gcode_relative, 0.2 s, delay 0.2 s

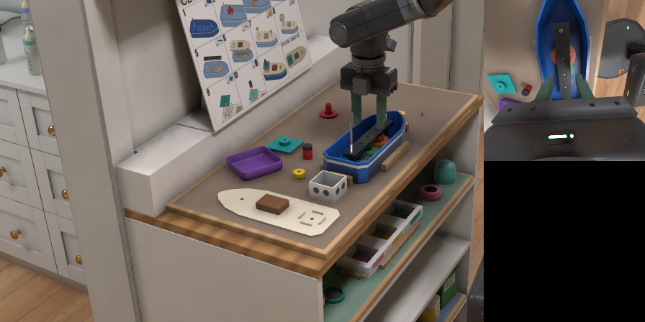R 455 -194 103, 0 1 -100, -99 11 0, 42. Base. Camera -49 1303 857, 43 -77 -47, -89 -44 -8

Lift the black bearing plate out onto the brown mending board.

G91 G1 X-0.1 Y0.5 Z-0.2
